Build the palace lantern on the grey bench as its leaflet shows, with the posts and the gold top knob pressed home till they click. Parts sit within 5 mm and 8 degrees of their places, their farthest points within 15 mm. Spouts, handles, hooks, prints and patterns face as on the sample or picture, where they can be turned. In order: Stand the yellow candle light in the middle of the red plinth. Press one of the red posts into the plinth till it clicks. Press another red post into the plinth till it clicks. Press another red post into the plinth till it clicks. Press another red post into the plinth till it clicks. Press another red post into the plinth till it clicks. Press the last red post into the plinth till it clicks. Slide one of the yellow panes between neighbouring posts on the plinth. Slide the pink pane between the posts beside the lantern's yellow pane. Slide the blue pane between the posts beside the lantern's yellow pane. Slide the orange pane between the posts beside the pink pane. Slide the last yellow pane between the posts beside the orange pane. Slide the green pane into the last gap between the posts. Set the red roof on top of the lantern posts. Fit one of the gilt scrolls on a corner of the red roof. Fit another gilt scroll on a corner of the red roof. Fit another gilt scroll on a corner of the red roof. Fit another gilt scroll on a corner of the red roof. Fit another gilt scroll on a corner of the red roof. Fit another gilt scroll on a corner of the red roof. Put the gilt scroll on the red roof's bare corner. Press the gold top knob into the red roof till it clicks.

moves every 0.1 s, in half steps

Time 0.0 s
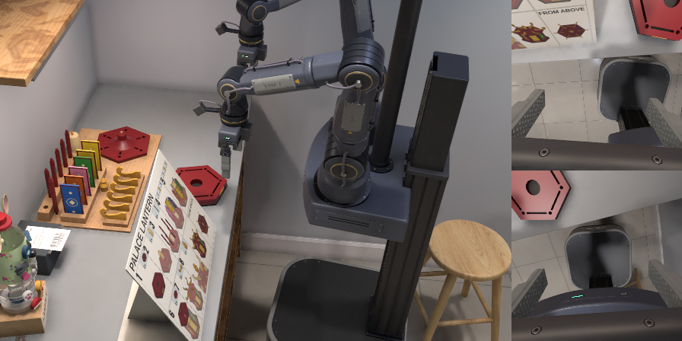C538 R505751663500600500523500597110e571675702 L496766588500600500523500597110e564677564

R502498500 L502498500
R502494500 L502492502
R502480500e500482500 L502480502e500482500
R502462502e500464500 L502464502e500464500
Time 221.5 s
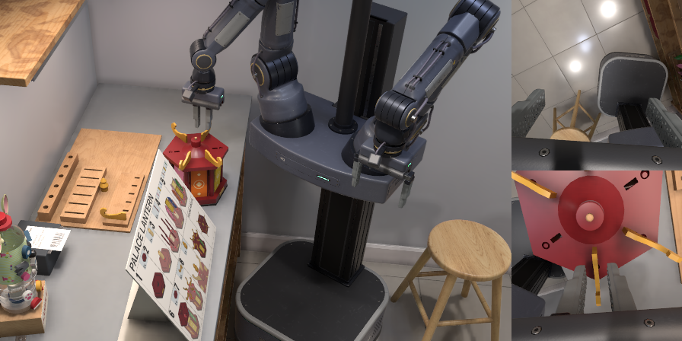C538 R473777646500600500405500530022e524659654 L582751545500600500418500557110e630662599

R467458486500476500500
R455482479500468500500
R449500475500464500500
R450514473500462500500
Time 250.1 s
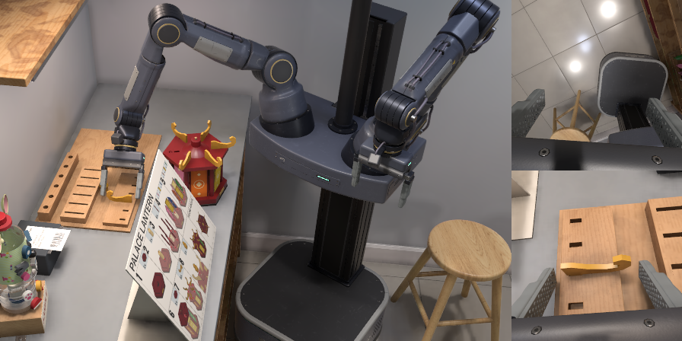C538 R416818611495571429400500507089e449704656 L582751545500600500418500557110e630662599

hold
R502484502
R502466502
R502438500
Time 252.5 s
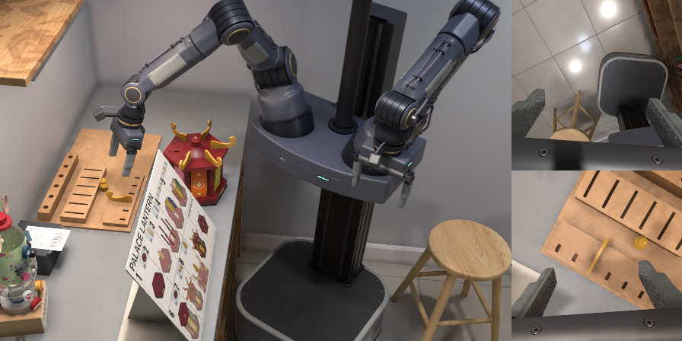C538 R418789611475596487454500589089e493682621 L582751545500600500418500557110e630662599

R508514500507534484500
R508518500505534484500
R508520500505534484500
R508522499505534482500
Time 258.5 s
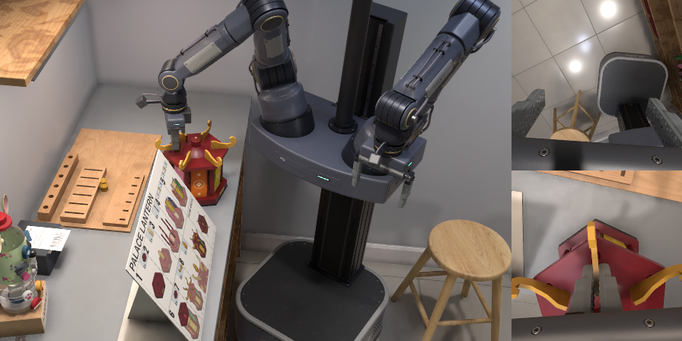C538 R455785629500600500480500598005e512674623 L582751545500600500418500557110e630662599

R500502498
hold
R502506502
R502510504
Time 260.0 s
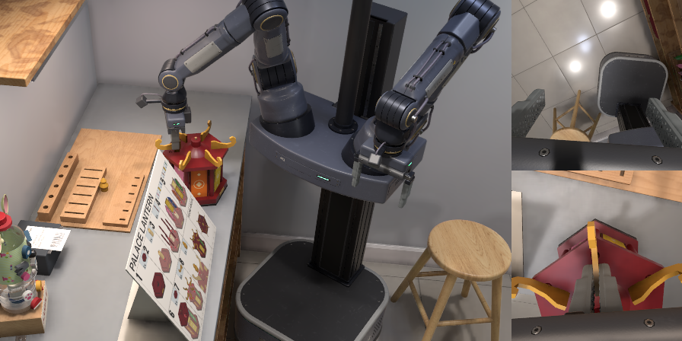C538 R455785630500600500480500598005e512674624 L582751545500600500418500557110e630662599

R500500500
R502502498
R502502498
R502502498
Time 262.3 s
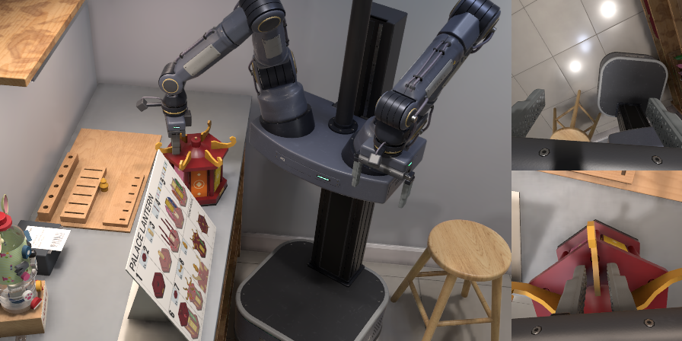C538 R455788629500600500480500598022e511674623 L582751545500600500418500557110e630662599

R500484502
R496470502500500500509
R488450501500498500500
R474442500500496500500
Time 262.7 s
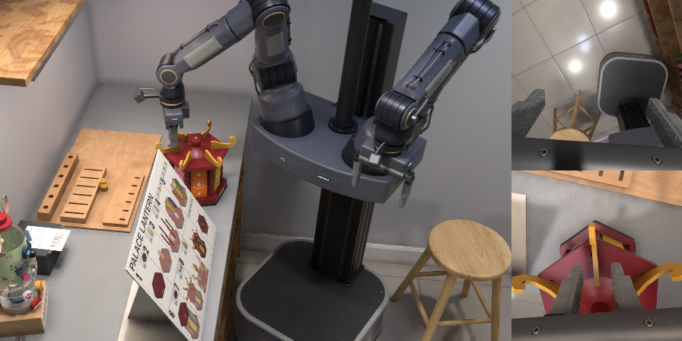C538 R453779629500600500479500598031e514672625 L582751545500600500418500557110e630662599

R454452499500494500500e486500503
R434472498500492500500e458512493
R416494495500488500500e433522490
R404510496500486500500e417532489
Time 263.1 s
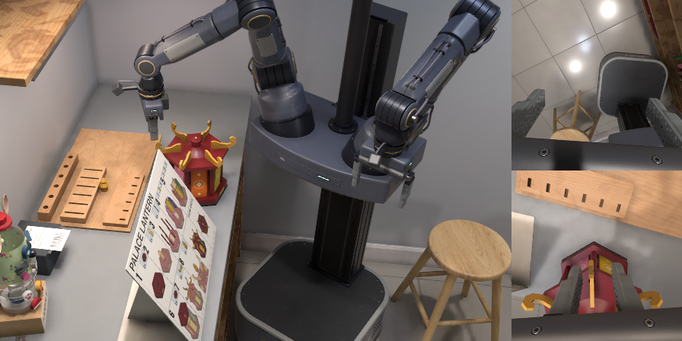C538 R437775628500600500472500596031e506674625 L582751545500600500418500557110e630662599

R400518496500486500500e411542488
R402526496498486500500e413548489
R408536496498488500500
R416546497500490500500
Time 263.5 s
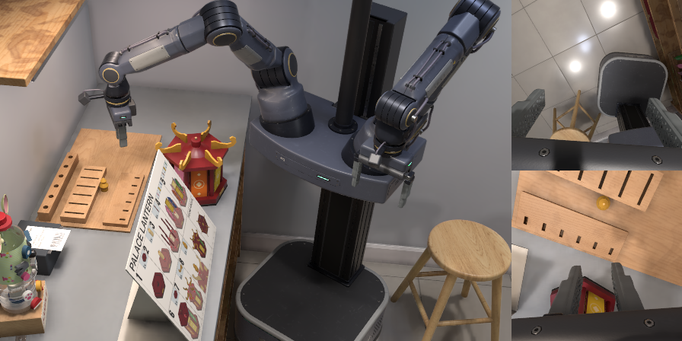C538 R416782627501600501463500593031e486685622 L582751545500600500418500557110e630662599

R432556496500490502500
R446566497498492502500
R458574497498494502500
R472576498
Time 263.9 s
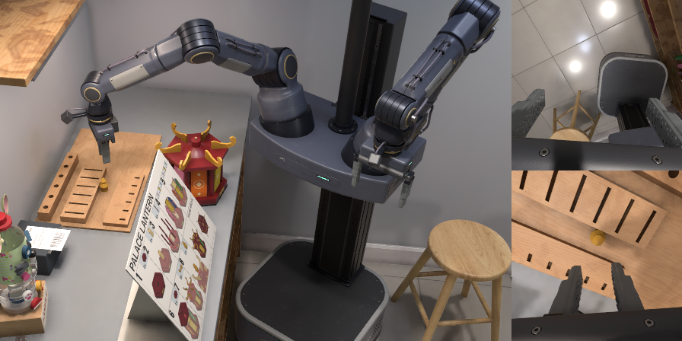C538 R404797626501600500457500590031e472697622 L582751545500600500418500557110e630662599

R484576499500498500500e469556488
R492566500e477548489
R496542500e486530493
R500520502
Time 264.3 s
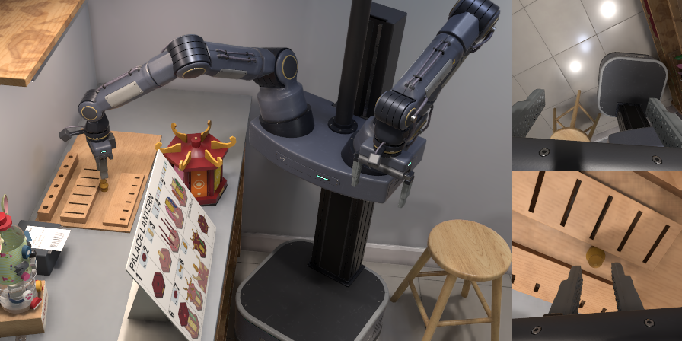C538 R402809626501600501457500590031e467707620 L582751545500600500418500557110e630662599

R502506500
hold
hold
R502506500500500502500
R502514500
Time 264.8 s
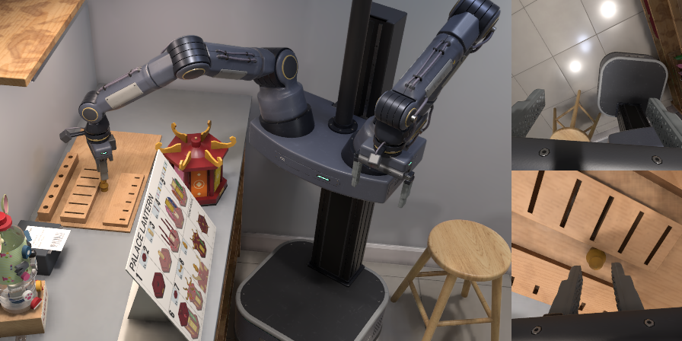C538 R402811626500600500457500590031e467708620 L582751545500600500418500557110e630662599

R502524500
R500530502
R500524502
R502514500498498502469
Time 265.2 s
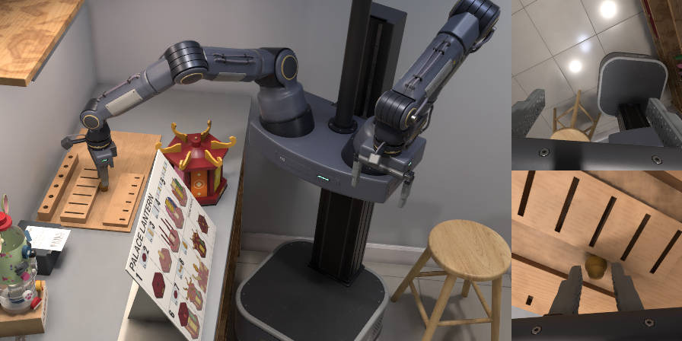C538 R402816626500600501457500590031e465711619 L582751545500600500418500557110e630662599

R502506500
R500502502500500500500
hold
hold
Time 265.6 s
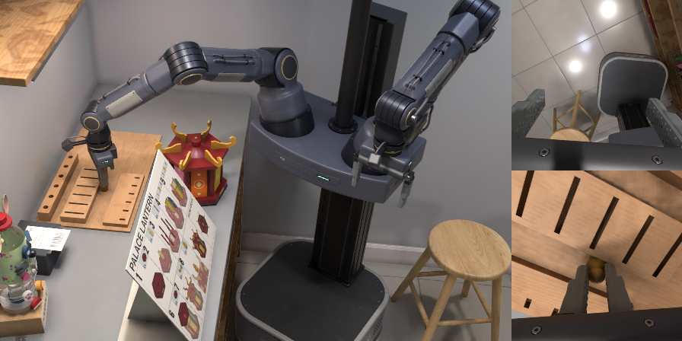C538 R402818626500600500456500590016e465712620 L582751545500600500418500557110e630662599

hold
hold
hold
R502484500
R502466500
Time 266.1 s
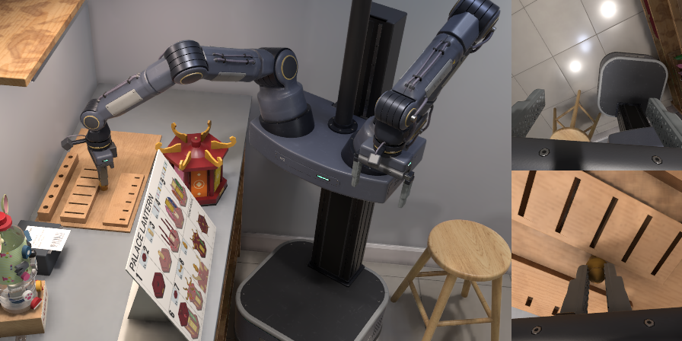C538 R402815626500600500456500590016e465711620 L582751545500600500418500557110e630662599

R504440502
R508420504e526456504
R515412509e534448504
R525412514e538442508
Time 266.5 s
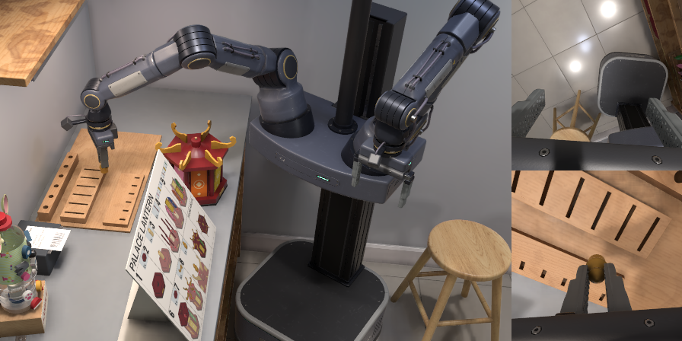C538 R404798627499600500456500590016e470701621 L582751545500600500418500557110e630662599

R537420518
R551424523
R564434528
R578440531
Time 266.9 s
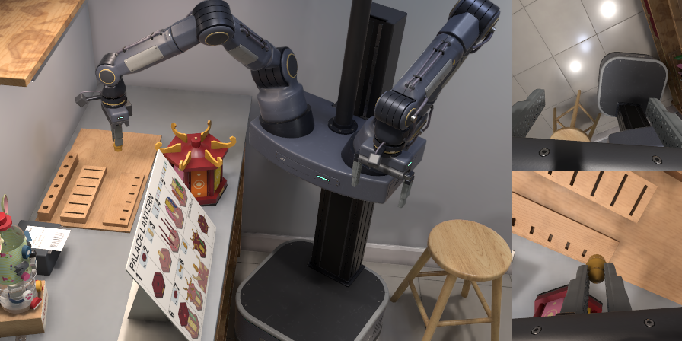C538 R416783632499600500456500590016e482686625 L582751545500600500418500557110e630662599

R590450530e577436519
R599456526
R603462516
R608466511
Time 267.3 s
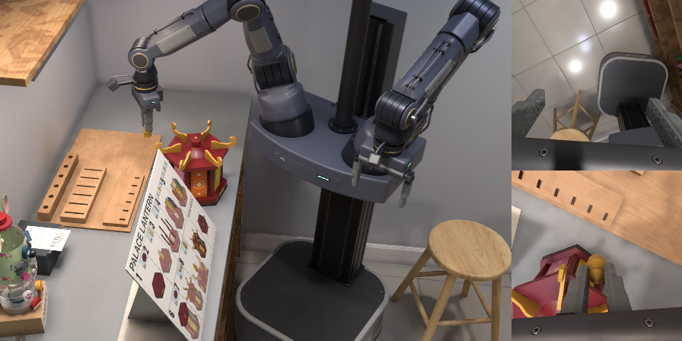C538 R438774636499600499456500590016e500672631 L582751545500600500418500557110e630662599

R608468503e603464522
R608468497e611474517
R603470488
R595476484
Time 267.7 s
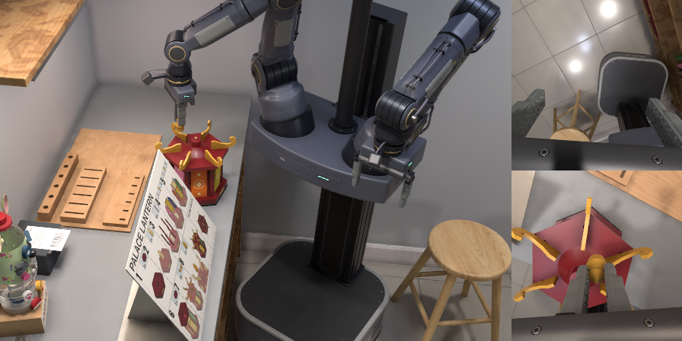C538 R461767635500600500456500590016e523665637 L582751545500600500418500557110e630662599

R573494485
R547510489
R522516495
R508514499
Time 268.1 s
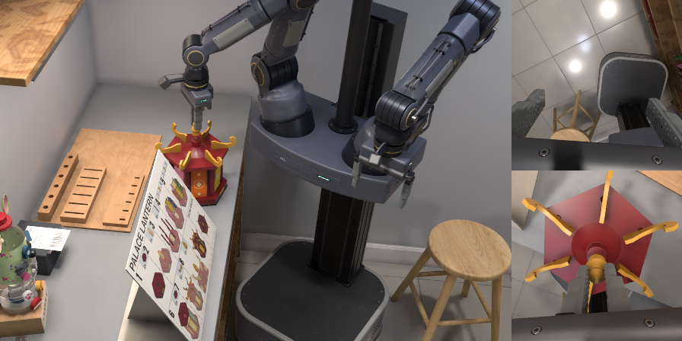C538 R470769632500600500456500590016e533665638 L582751545500600500418500557110e630662599

R500508502
hold
hold
hold
R502502500
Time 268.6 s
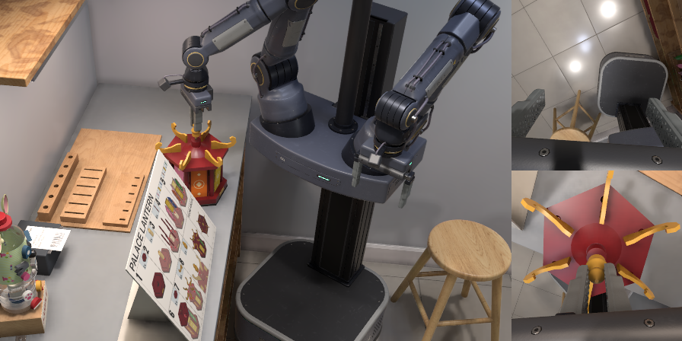C538 R469770632500600500456500590016e533665637 L582751545500600500418500557110e630662599

R502506500
R500508502
R500512502
R500514502
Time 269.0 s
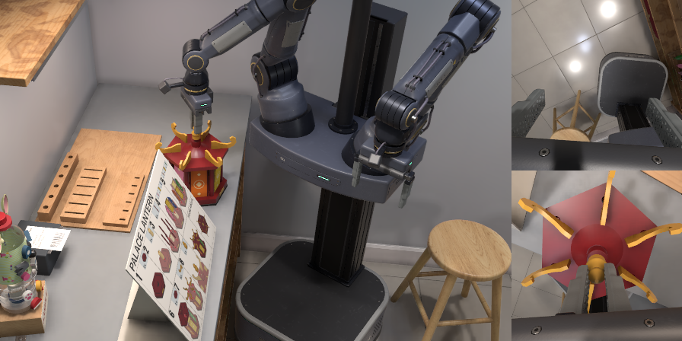C538 R469772632500600500456500590016e531665637 L582751545500600500418500557110e630662599

R500516502
R502518502
R502520502500500500500
R502520502
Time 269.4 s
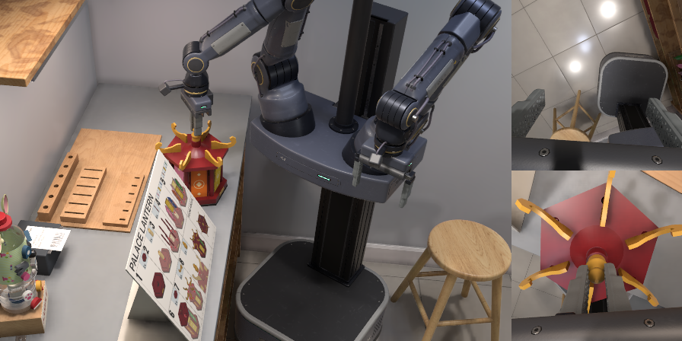C538 R469774632499600500456500590016e530665636 L582751545500600500418500557110e630662599

hold
R502512502
R502502502
R502500502
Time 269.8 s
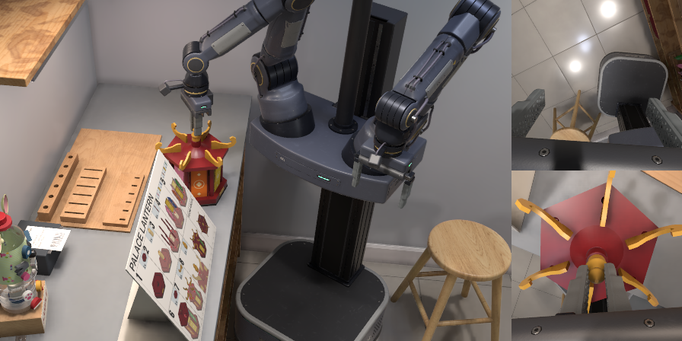C538 R469774632500600500456500590016e530666636 L582751545500600500418500557110e630662599

hold
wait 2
R502500502500500500540
R502500502500500500540
R500500502500500500540
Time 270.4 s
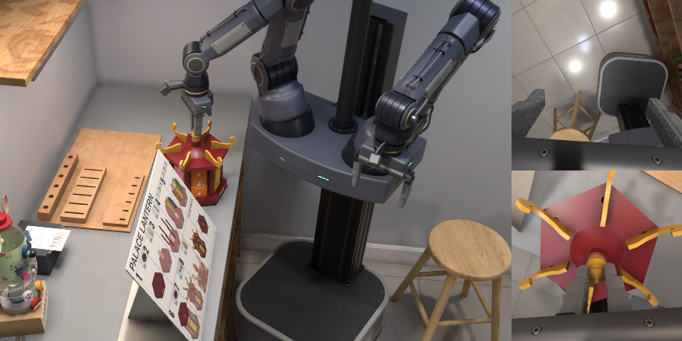C538 R470774632500600500456500590022e530665636 L582751545500600500418500557110e630662599

R500498502500500500538
R500498502
hold
hold
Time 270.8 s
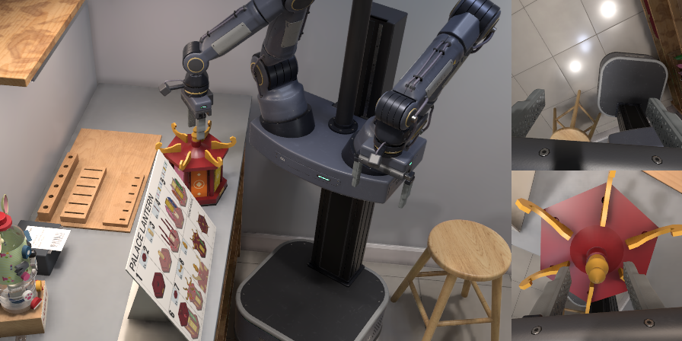C538 R469774632500600500456500590060e530665636 L582751545500600500418500557110e630662599

hold
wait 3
R502498502
R500490502e508502497
R500482504
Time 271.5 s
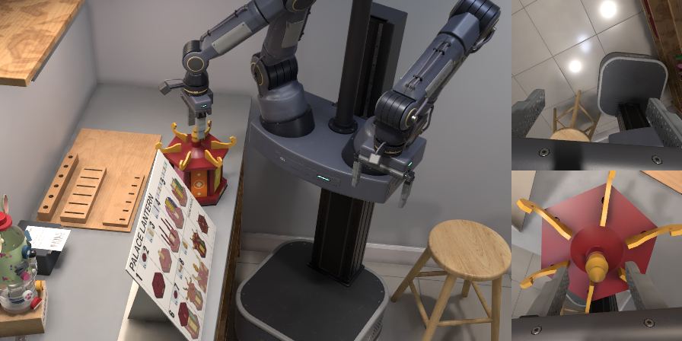C538 R469772632500600500456500590060e531666636 L582751545500600500418500557110e630662599

R495468512
R488450525
R477448545
R464460566
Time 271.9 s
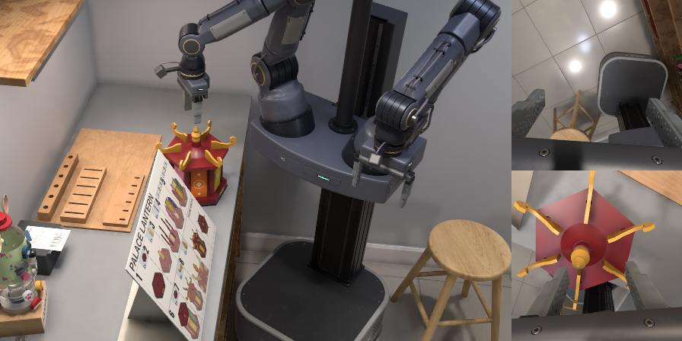C538 R466763639500600500456500590060e533664641 L582751545500600500418500557110e630662599

R455476583
R448486593
R446492595
R448494597
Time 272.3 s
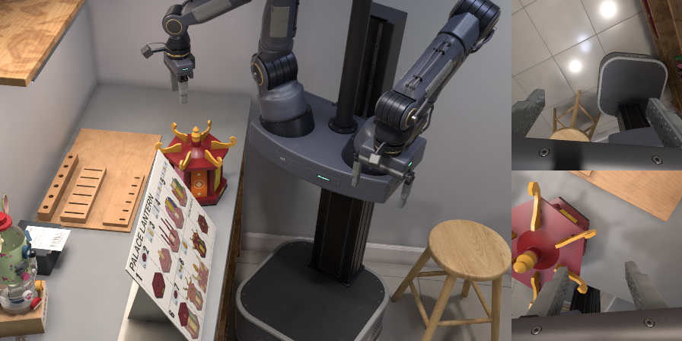C538 R454760659500600500456500590060e522660649 L582751545500600500418500557110e630662599

R448494595
R446494595
R448494595
R448492597
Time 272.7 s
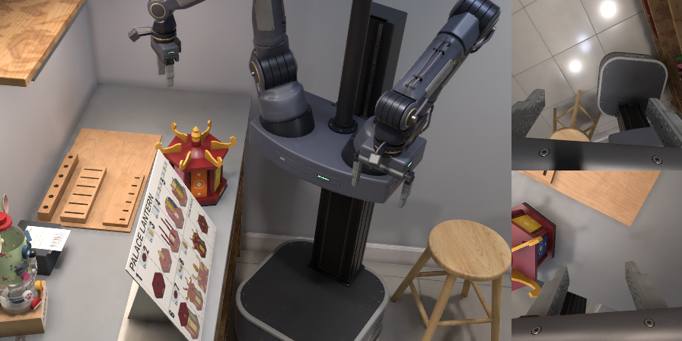C538 R443758679500600500456500590060e509659661 L582751545500600500418500557110e630662599

R448492595
R446494595
R452498587
R459504578e488530660
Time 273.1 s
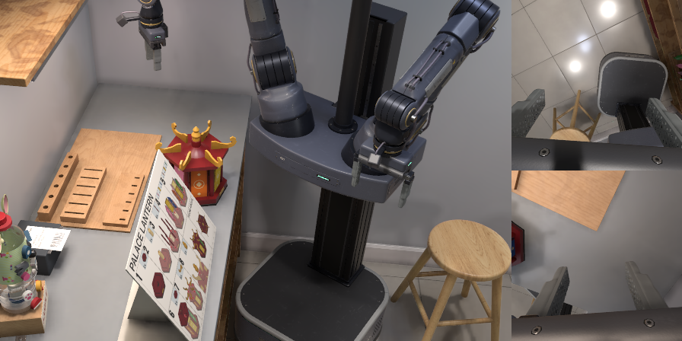C538 R432758699500600500456500590060e500661683 L582751545500600500418500557110e630662599

R468510556e493536640
R482514529e491528576
R495512510
R500504502
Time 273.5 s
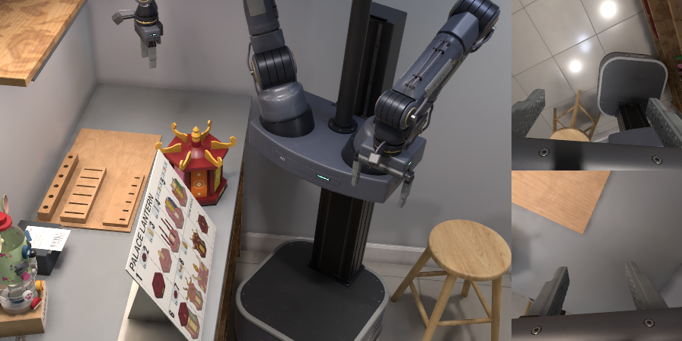C538 R428761705500600500457500590060e498667704 L582751545500600500418500557110e630662599

hold
hold
R502500500
hold
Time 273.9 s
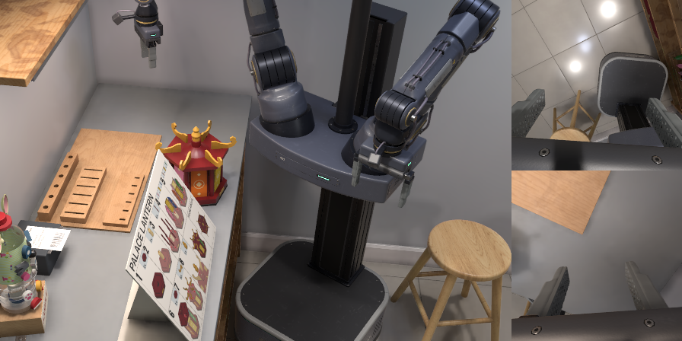C538 R428761705500600500456500590060e498667704 L582751545500600500418500557110e630662599

hold
hold
hold
hold
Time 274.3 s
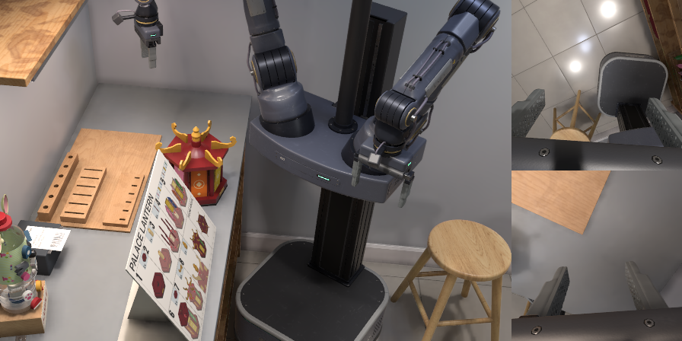C538 R428761705500600500456500590060e498667704 L582751545500600500418500557110e630662599

done
